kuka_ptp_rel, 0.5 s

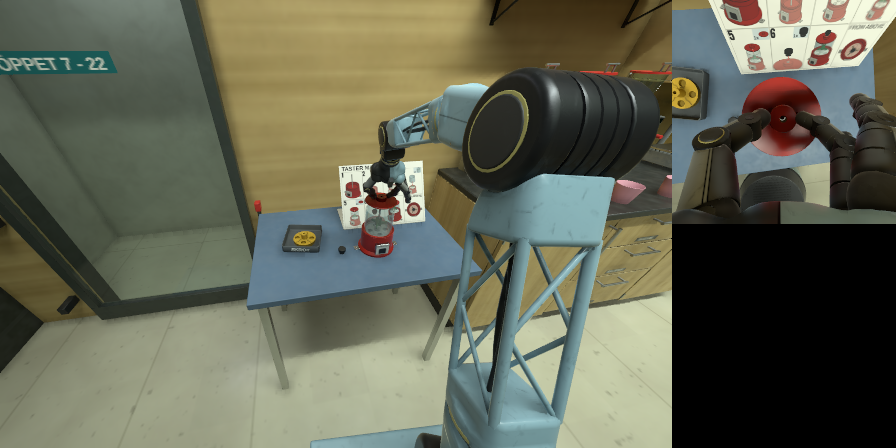R joints 15 19 15 91 -11 46 97, 823 -59 259, 41 -7 -91, -7 -100 5, 33, tips 0 -30 175, 30 94 177, 0 26 178, -30 94 176. Torso joints 313. Base. Head -6 35. Camera 28 195 701, 81 -8 -58, -10 -100 0

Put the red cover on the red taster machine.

PTP_REL {A1 -0.13, A2 0.25, A3 -0.17, A4 0.59, A5 -0.14, A6 -0.84, A7 0.17}
GRIP(18.5)
